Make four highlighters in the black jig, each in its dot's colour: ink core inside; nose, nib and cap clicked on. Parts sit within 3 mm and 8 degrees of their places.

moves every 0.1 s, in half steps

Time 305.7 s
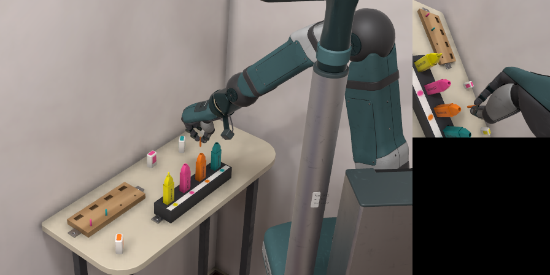C535 R507733589509594534406497535000t515537624i516554625m506543569e579627516

R507498504
hold
hold
hold
R503506495498502500500
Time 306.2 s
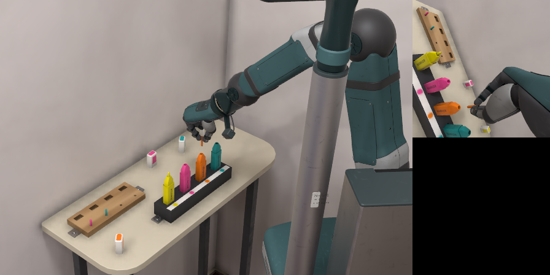C535 R507733589510594533407497536000t515537624i516554625m506543569e579627516

R506512490497504503500
R504516491
R503518493
R500518500
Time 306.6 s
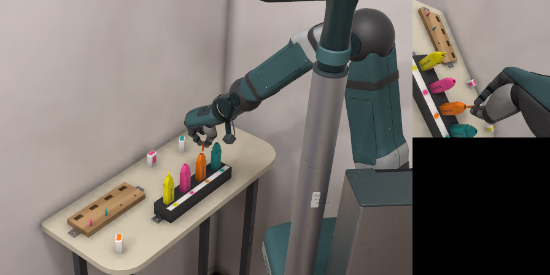C535 R508736587509594532407496537000t515537624i516554625m506543569e579628517

R497512507
R496508509
R497508507
R497506507500502500500
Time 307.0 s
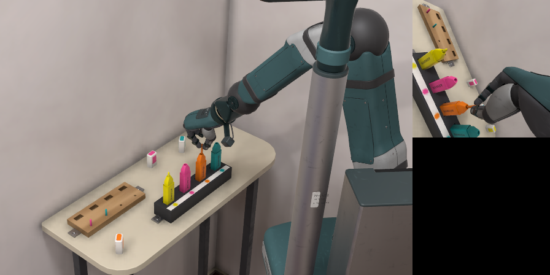C535 R508738589509594532407496537000t515537624i516554625m506543569e577628519

R497506507
R499508504
R500510500
R501510498
